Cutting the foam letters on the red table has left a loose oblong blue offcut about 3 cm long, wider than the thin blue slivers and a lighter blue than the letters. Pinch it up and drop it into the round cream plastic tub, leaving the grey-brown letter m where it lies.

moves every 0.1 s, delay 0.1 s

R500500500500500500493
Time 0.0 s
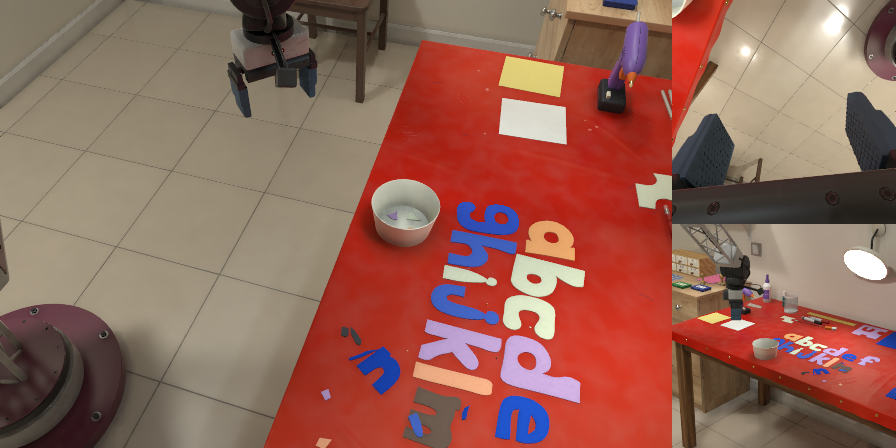C550 R472624415500600500412500453094e339492404

R504503493500501500500
R509507482500502500485
R515512469500503500500
R520515459500504500490
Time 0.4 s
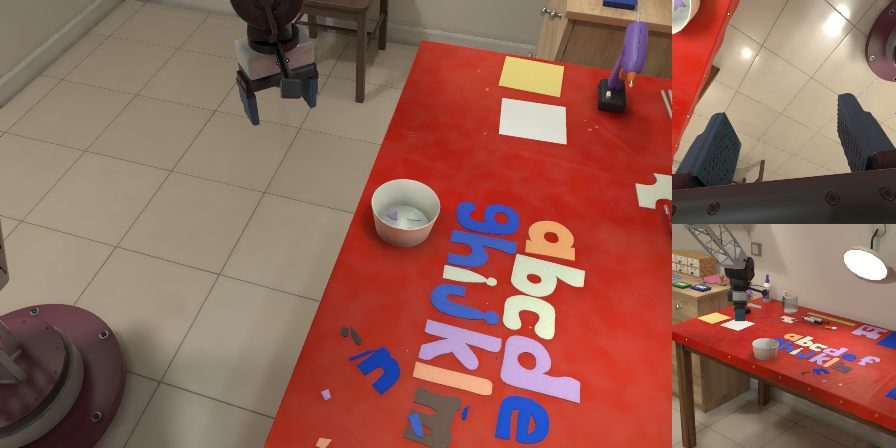C550 R475626409500600500411500455079e341493402

R524517454500504500500
R525517453500503500493
R524517452500503500500
R524518452500504500492
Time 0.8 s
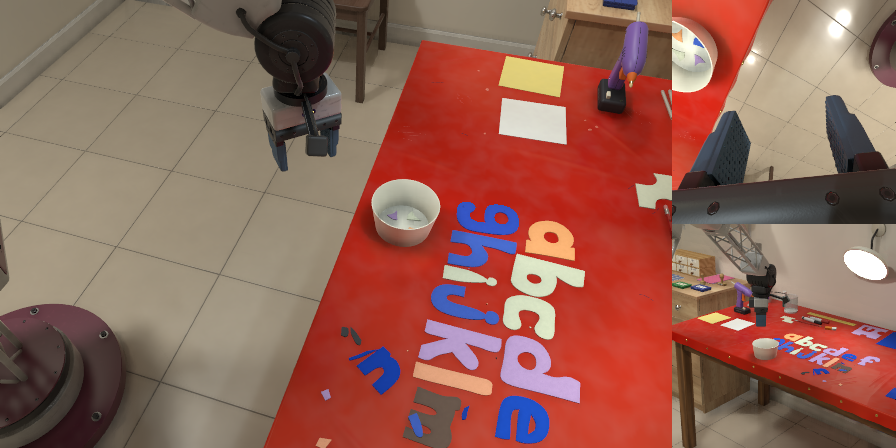C550 R485633390500600500408500460064e352498396

R524518452499504499500
R524518453499503499493
R524517453500503500500
R524518453500504500493
